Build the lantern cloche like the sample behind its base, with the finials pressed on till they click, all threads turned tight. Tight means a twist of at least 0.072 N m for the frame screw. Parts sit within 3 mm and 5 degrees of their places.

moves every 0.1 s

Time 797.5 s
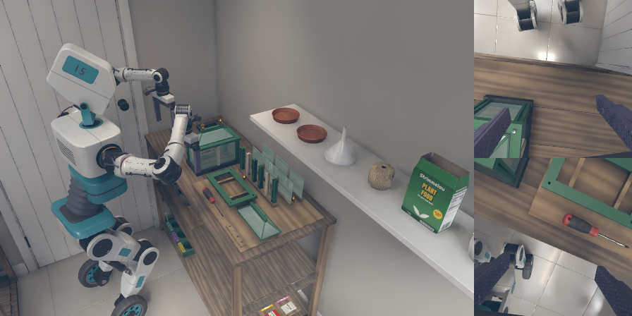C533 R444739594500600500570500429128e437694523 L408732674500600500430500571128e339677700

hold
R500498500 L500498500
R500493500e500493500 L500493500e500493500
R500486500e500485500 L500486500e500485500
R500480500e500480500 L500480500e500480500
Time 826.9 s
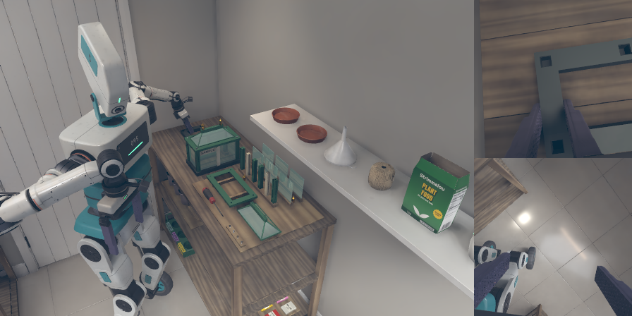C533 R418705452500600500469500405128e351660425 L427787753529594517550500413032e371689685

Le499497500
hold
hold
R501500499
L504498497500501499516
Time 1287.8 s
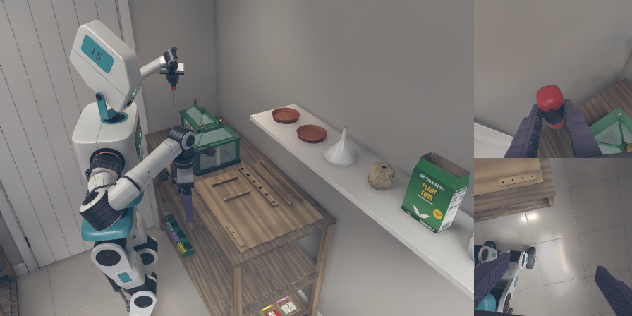C533 R460705486500600500516500401128e413660432 L408704750487574565599507512033e351688696

L494497491500497501500e495491500
Re500500500 L494498491500497501500e494486499
Re500500500 L495498490500497501500e492483498
L496497491501497501500e495484498
Re500498500 L502497494501497500500e501488500
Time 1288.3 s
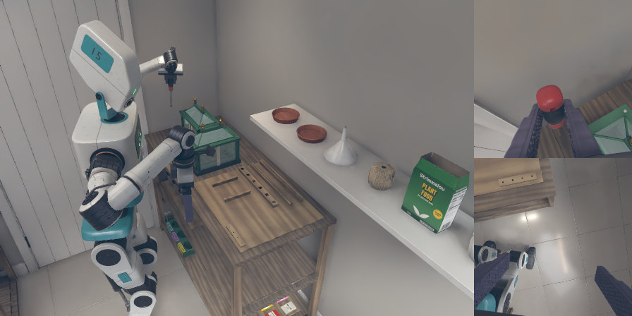C533 R460705486500600500516500401128e413660432 L405702745482574565598508518033e348681695

L508500498501497500500e508492501
L511501500502497500500e511494502
L511501499502497499500e512495502
L510500499502497499500e510493501
L510500499502497499500e511492501
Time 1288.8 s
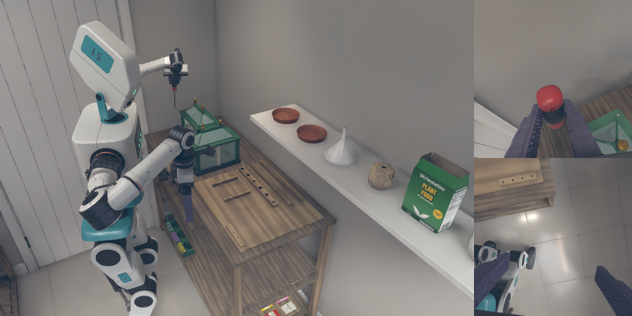C533 R460705486500600500516500401128e413660432 L411702745479572566597507524033e353677697

L511501499502497499500e511493501
L511501499502497499500e512493501
L510502500502496499500e512495501
L508504503501494498500e513499502
L506506505501492497500e511496501
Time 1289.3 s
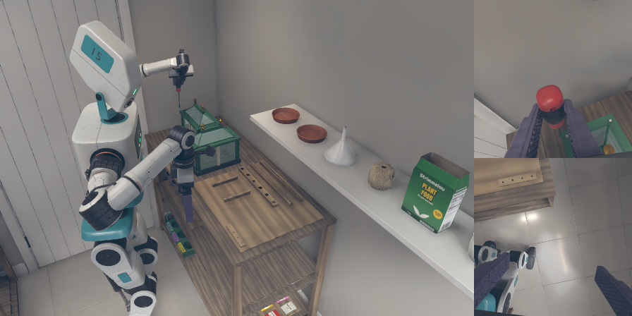C533 R460705486500600500516500401128e413660432 L416704746475571566594503533033e360675698

L505507506502492497500
L505508505502493498500
L504506503
L502506500501499499500e502493499
Le500495499
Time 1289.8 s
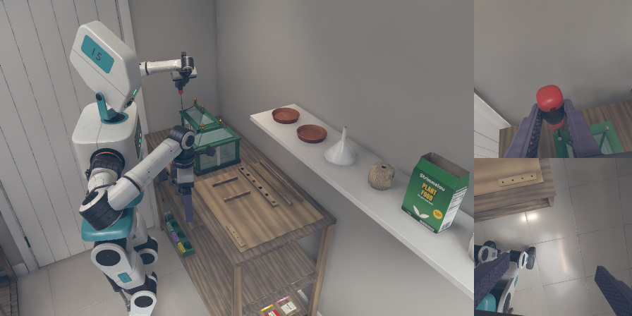C533 R460705486500600500516500401128e413660432 L417708747471570565591499541033e363670697

L500500500500500500500
hold
L500500500
hold
L500501499
L499502499e498496499
L499504499e499495499
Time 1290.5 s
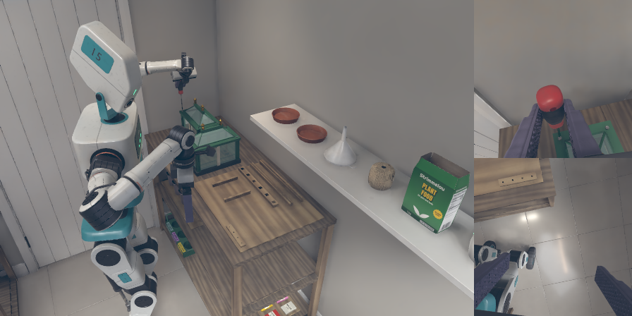C533 R460705486500600500516500401128e413660432 L417708747471570565591500541033e363668697

L500504498e499496499
L500505499e500496499
L500505500e499495499
L499505500e500495499
Le500493498
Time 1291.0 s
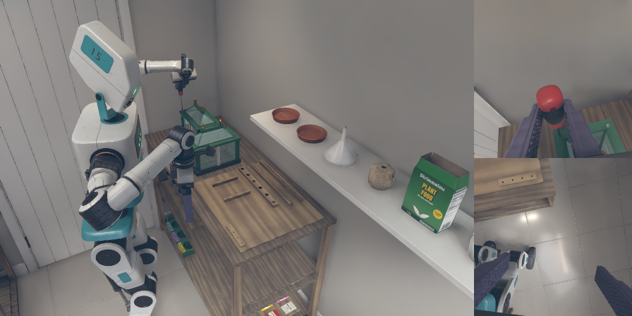C533 R460705486500600500516500401128e413660432 L417710746471570566591499541033e362665696

L500505501
hold
hold
L500506502500503501500
L500506502500508501500e490500499
